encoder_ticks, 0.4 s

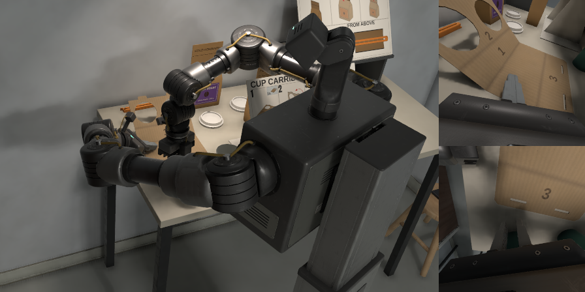R joints 92 -4 -109 87 -69 8 -5, 460 22 40, -9 3 -99, 10 -99 -4, 20. L joints 68 14 -91 53 -34 38 -139, 615 -20 16, -6 -88 -47, -100 8 -1, 0. Torso joints 689. Base. Camera -492 1005 1191, 50 -62 -60, -71 -70 12
3092,2008,812,3034,1258,2144,1988,20,2818,2210,1011,2650,1661,2481,470,0,689,0,0,2048

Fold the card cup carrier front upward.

3091,2006,808,3019,1260,2150,1976,20,2816,2197,995,2628,1655,2479,469,0,688,0,0,2048
